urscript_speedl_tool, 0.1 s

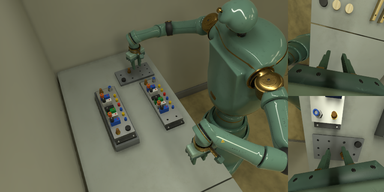R -101 1016 1140, 0 100 0, -75 0 -66, 36. L 175 937 461, 0 100 0, -92 0 -39, 36. Camera 1920, -4 75 66, 100 5 0

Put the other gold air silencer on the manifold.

speedl(in_tool([-0.041, 0.005, 0.000, 0.02, 0.03, -0.72]), a=5) # right
rq_move(173) # right
speedl(in_tool([0.000, 0.000, 0.000, 0.00, 0.00, 0.00]), a=5) # left
rq_move(172) # left
